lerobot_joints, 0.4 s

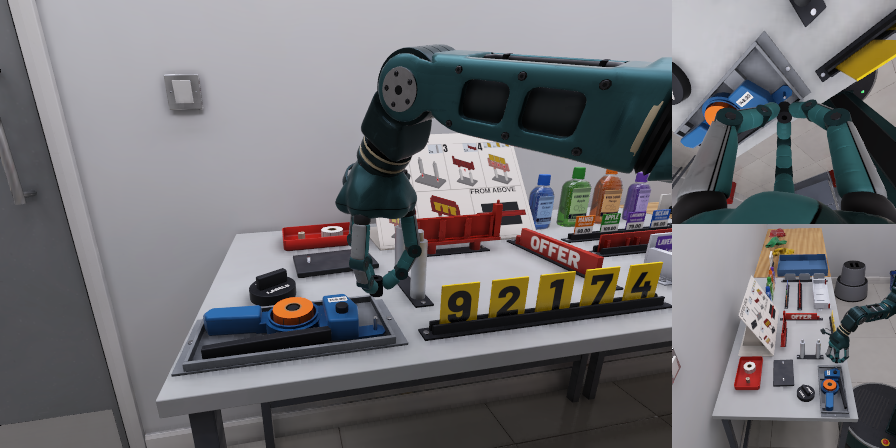R joints -66 -3 106 -11 -64 -164, 242 312 85, 1 1 -100, -64 -77 -1, 13, tips 0 -15 151, 13 8 151, -12 7 152. Torso joints 797. Base. Camera -137 214 273, 89 36 -27, 36 -93 -3
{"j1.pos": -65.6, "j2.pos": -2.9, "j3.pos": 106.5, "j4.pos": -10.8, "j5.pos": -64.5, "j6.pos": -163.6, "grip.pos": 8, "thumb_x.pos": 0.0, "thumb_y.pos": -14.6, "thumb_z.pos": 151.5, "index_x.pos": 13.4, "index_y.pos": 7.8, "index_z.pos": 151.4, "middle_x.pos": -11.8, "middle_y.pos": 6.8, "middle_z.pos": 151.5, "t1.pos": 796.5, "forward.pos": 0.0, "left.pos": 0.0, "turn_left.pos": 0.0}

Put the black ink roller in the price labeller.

{"j1.pos": -65.6, "j2.pos": -3.1, "j3.pos": 102.6, "j4.pos": -11.2, "j5.pos": -60.5, "j6.pos": -162.7, "grip.pos": 0, "thumb_x.pos": 0.0, "thumb_y.pos": -7.4, "thumb_z.pos": 147.8, "index_x.pos": 3.5, "index_y.pos": 2.4, "index_z.pos": 145.9, "middle_x.pos": -1.1, "middle_y.pos": 0.6, "middle_z.pos": 145.5, "t1.pos": 796.5, "forward.pos": 0.0, "left.pos": 0.0, "turn_left.pos": 0.0}
